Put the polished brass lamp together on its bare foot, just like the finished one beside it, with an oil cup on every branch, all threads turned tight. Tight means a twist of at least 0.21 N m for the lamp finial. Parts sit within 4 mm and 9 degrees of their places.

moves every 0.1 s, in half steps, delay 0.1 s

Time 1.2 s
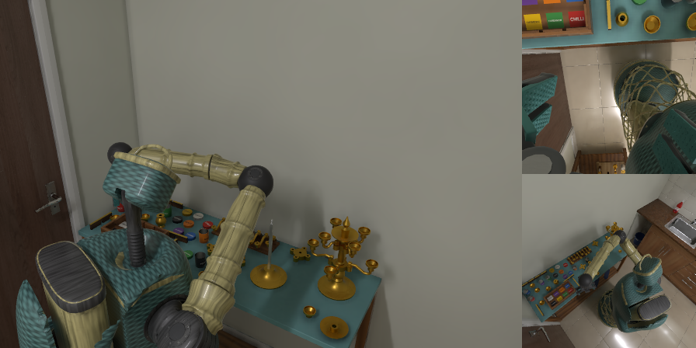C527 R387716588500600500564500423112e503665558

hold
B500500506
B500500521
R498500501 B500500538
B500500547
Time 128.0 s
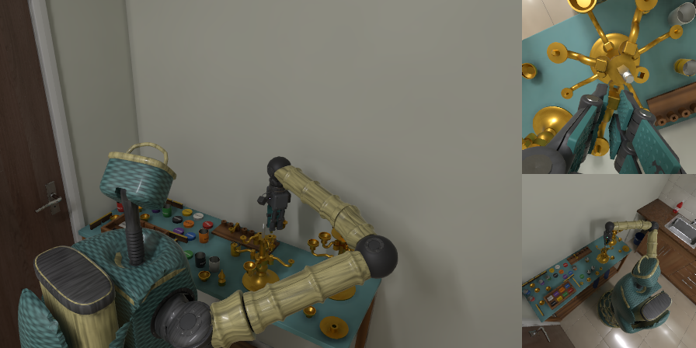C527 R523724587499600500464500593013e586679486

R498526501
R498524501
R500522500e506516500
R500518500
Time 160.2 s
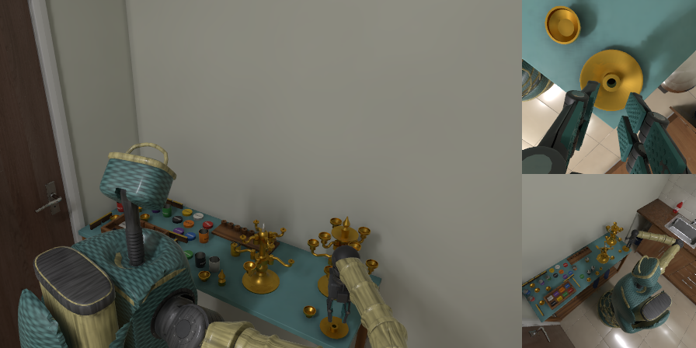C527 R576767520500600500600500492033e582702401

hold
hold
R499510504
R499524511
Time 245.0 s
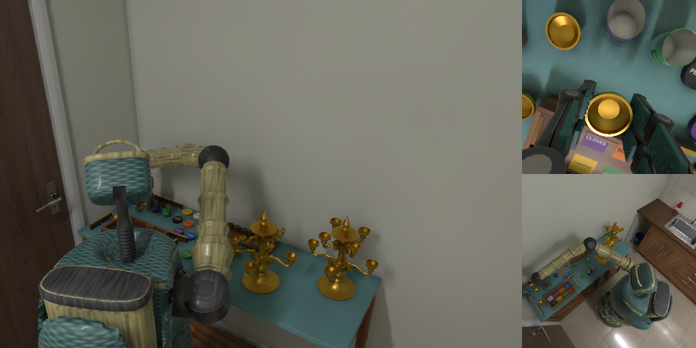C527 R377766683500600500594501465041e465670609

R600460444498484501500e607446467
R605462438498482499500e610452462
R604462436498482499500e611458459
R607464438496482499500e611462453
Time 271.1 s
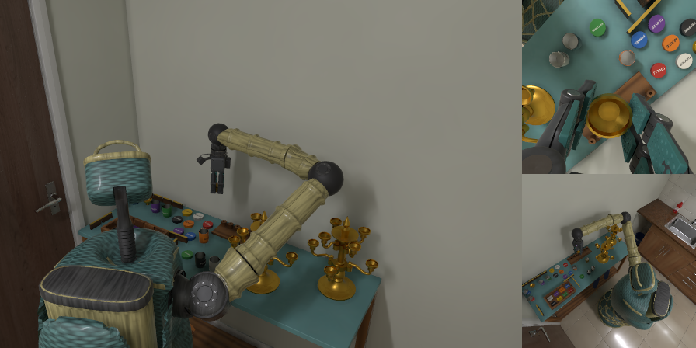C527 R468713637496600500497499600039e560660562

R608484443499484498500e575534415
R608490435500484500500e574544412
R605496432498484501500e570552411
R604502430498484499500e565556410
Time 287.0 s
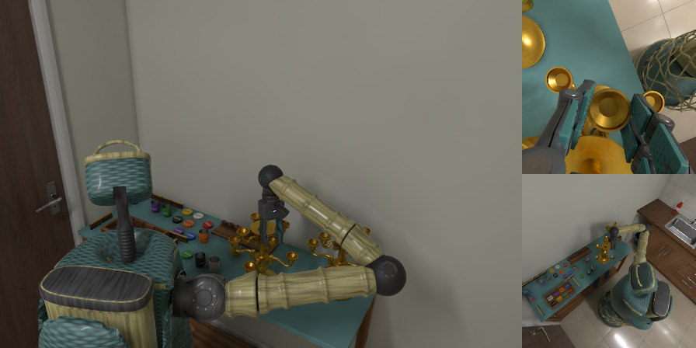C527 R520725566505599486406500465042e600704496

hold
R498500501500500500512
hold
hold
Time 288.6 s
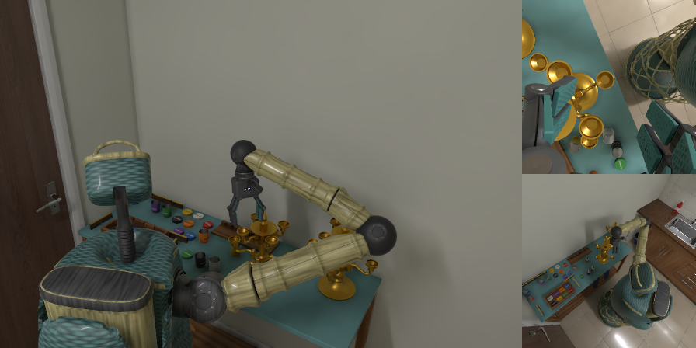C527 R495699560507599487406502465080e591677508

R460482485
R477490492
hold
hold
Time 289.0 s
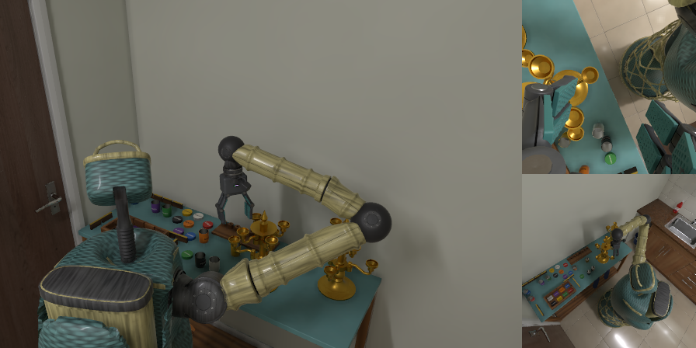C527 R487696557506599486406501465080e587668511

hold
hold
hold
hold
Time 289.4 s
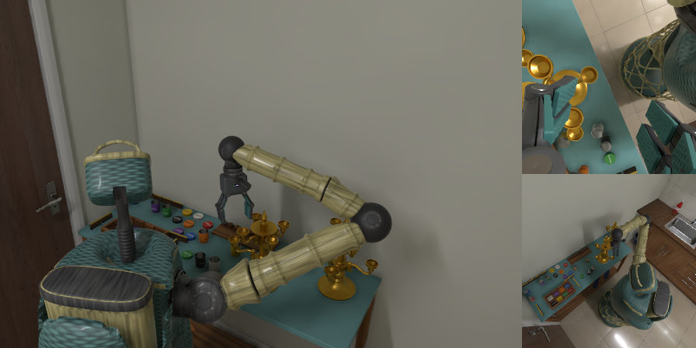C527 R487696557506599486406501465080e587668511

hold
hold
hold
hold
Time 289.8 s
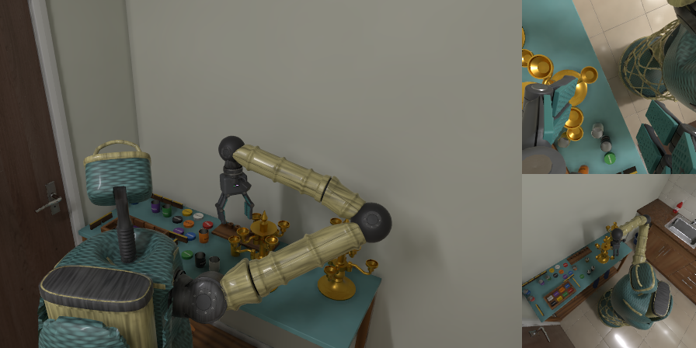C527 R487696557506599486406501465080e587668511

done
